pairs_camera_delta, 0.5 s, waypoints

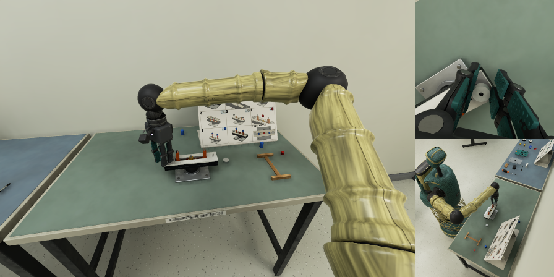R -168 74 628, 1 85 52, -77 -33 55, 27. Head -14 32. Camera 488, 0 -85 -53

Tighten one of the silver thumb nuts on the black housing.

position x=-6 y=-9 z=+16 rotation rx=+0.5 ry=+52.5 rz=+32.4 grip=-10
